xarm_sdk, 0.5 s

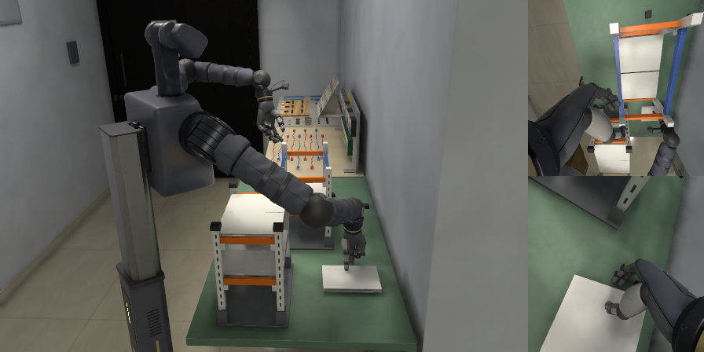R 511 -274 25, -31 -28 -91, 69 59 -42, 40, tips 15 19 124, 24 74 125, 6 74 126, -10 40 66, -21 39 60. L 501 103 408, -6 -87 -48, 2 -49 87, 40, tips 15 -19 124, 24 -74 125, 7 -74 125, -10 -40 66, -21 -39 60. Base. Camera -444 -1335 903, 48 80 -36, 85 -53 -4
right.set_servo_cartesian([510.8, -274.0, 25.4, -155.2, 0.3, 131.1])
right.set_gripper_position(352)
right.move_thumb(14.6, 19.5, 124.4)
right.move_index(23.5, 74.1, 125.2)
right.move_middle(5.9, 74.4, 125.6)
right.move_ring(-9.6, 40.2, 66.0)
right.move_little(-21.0, 39.4, 59.9)
left.set_servo_cartesian([501.4, 103.4, 407.8, 119.0, 2.4, -2.4])
left.set_gripper_position(351)
left.move_thumb(14.5, -19.2, 124.2)
left.move_index(23.9, -73.8, 125.4)
left.move_middle(6.7, -73.8, 125.2)
left.move_ring(-10.0, -40.1, 66.1)
left.move_little(-21.1, -38.8, 59.8)
base.move(0.0, 0.0, 0.0)

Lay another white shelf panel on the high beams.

right.set_servo_cartesian([501.4, -286.5, 25.2, -155.3, 0.4, 131.1])
right.set_gripper_position(356)
right.move_thumb(14.7, 19.5, 124.4)
right.move_middle(5.9, 75.0, 125.6)
right.move_ring(-9.6, 40.3, 65.5)
right.move_little(-20.8, 39.4, 60.0)
left.set_servo_cartesian([501.5, 103.2, 407.4, 119.0, 2.4, -2.4])
left.set_gripper_position(350)
left.move_thumb(14.6, -19.2, 124.2)
left.move_index(23.8, -73.6, 125.3)
left.move_middle(6.6, -73.6, 125.2)
left.move_ring(-10.0, -40.3, 65.7)
left.move_little(-20.9, -39.2, 59.7)
